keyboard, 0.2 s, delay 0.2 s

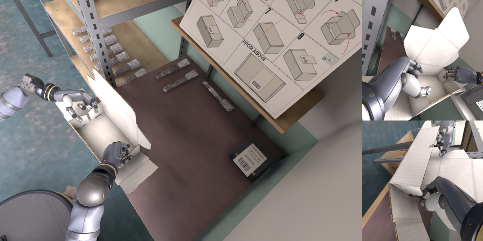R -99 696 211, 59 75 29, -49 5 87, 0, tips 15 43 123, 19 55 124, 7 44 65, -10 41 58, -21 41 52. L -267 671 357, 60 28 -75, -79 6 -61, 30, tips 15 -16 124, 14 -78 125, 6 -44 74, -10 -41 66, -21 -39 60. Base. Camera 1528, 11 88 46, 99 -13 0

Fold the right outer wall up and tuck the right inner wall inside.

R> a3 s4 L> z4
